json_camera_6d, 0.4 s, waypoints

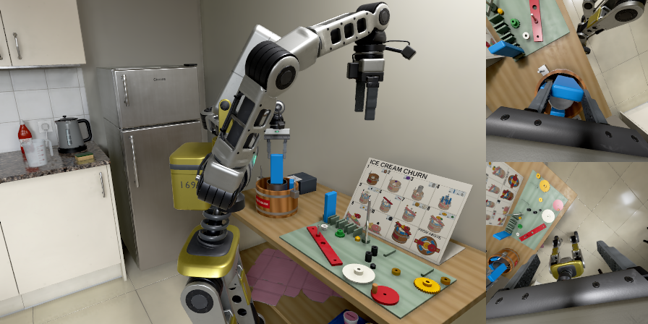R 295 -125 825, 2 95 30, -13 30 -95, 110. L 148 -26 1486, 0 100 9, -99 -1 13, 54. Base. Camera 712, -2 -95 -30
{"right": {"position": [0.295, -0.125, 0.825], "rotation": [0.992, 0.015, -0.126, -0.125, 0.302, -0.945], "gripper": 0.110}, "left": {"position": [0.148, -0.026, 1.486], "rotation": [-0.135, 0.093, -0.986, -0.991, -0.014, 0.134], "gripper": 0.054}, "base": [0.000, 0.000, 0.000]}

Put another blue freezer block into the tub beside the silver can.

{"right": {"position": [0.295, -0.124, 0.825], "rotation": [0.992, 0.015, -0.127, -0.125, 0.302, -0.945], "gripper": 0.110}, "left": {"position": [0.149, 0.053, 1.514], "rotation": [-0.134, 0.100, -0.986, -0.991, -0.023, 0.132], "gripper": 0.044}, "base": [0.000, 0.000, 0.000]}
